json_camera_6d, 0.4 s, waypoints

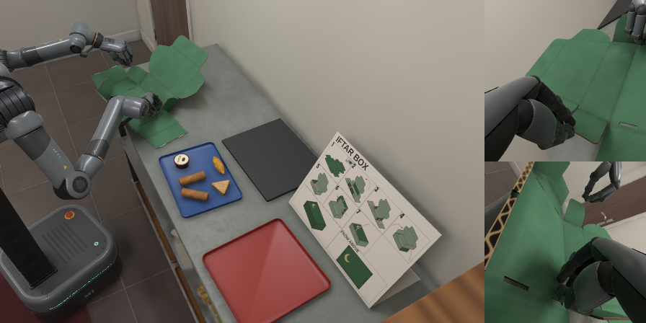R -355 -204 1714, 39 34 86, -32 -83 47, 2, tips 18 42 120, 25 61 124, 6 60 124, -14 59 121. L -501 -428 1816, 30 53 79, -95 22 21, 0, tips 16 -41 123, 24 -52 125, 6 -50 124, -13 -52 121. Base. Camera 1128, 0 -69 -73
{"right": {"position": [-0.355, -0.204, 1.714], "rotation": [-0.865, 0.454, 0.212, -0.319, -0.825, 0.466], "gripper": 0.002, "thumb": [0.018, 0.042, 0.120], "index": [0.025, 0.061, 0.124], "middle": [0.006, 0.060, 0.124], "ring": [-0.014, 0.059, 0.121]}, "left": {"position": [-0.501, -0.428, 1.816], "rotation": [0.063, 0.819, -0.570, -0.953, 0.219, 0.209], "gripper": 0.000, "thumb": [0.016, -0.041, 0.123], "index": [0.024, -0.052, 0.125], "middle": [0.006, -0.050, 0.124], "ring": [-0.013, -0.052, 0.121]}, "base": [0.000, 0.000, 0.000]}

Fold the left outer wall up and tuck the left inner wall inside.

{"right": {"position": [-0.354, -0.190, 1.722], "rotation": [-0.869, 0.458, 0.189, -0.319, -0.808, 0.495], "gripper": 0.000, "thumb": [0.018, 0.043, 0.120], "index": [0.024, 0.047, 0.119], "middle": [0.006, 0.060, 0.124], "ring": [-0.014, 0.059, 0.121]}, "left": {"position": [-0.491, -0.443, 1.836], "rotation": [0.323, 0.709, -0.627, -0.893, 0.448, 0.047], "gripper": 0.000, "thumb": [0.017, -0.043, 0.122], "index": [0.024, -0.049, 0.124], "middle": [0.006, -0.050, 0.123], "ring": [-0.013, -0.052, 0.121]}, "base": [0.000, 0.000, -0.001]}
